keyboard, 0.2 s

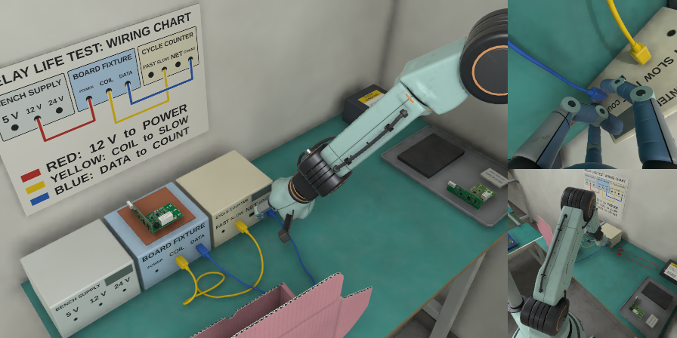R 43 838 786, -33 86 38, -66 -50 56, 36, tips 0 28 102, 18 11 146, -22 18 145. Base. Camera 1681, 0 67 74, 100 0 0

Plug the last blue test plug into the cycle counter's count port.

> d1 k1 e6 j1 x3 middle 4 -6 2
